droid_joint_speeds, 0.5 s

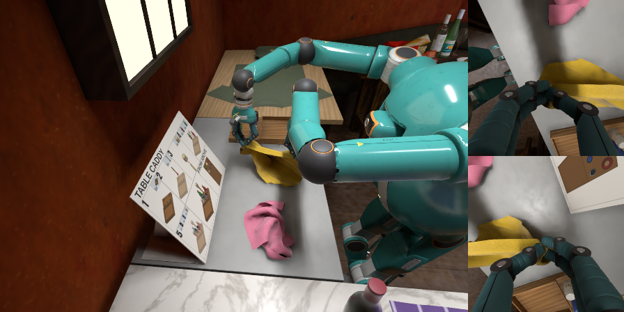R joints 101 43 -81 74 97 -84 74, 563 -112 139, -1 1 -100, 92 -38 -1, 0, tips 0 -10 144, 12 1 146, -12 3 146. L joints 95 29 -68 104 -93 95 74, 372 -38 140, -2 0 -100, 94 -35 -1, 0, tips 0 7 145, 12 -3 146, -12 -3 146. Torso joints 462. Base. Camera 484 718 711, 11 -78 -61, -99 -11 -4

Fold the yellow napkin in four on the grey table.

[0.15, 0.30, 0.08, 0.14, 0.14, -0.20, 0.62, 1.00, 0.000, 0.000, 0.000, 0.000, 0.000, 0.000, 0.000, 0.000, 0.000, 0.21, 0.15, 0.16, -0.17, 0.25, 0.16, -0.96, 1.00, 0.000, 0.000, 0.000, 0.000, 0.000, 0.000, 0.000, 0.000, 0.000, 0.001, 0.000, 0.000, 0.000]
